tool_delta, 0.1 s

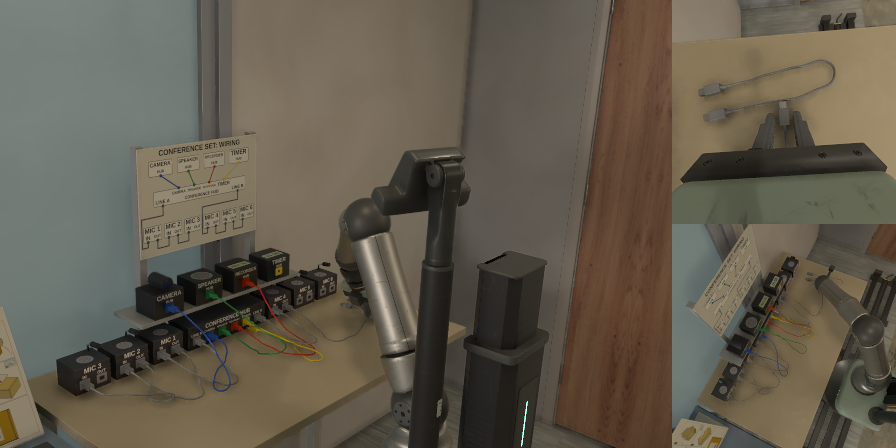R 130 786 1826, 32 87 38, 77 0 -64, 25. Base. Camera 806, 1 28 96, 100 -4 0

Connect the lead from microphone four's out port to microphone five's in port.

R500500500500500500475 B500500500
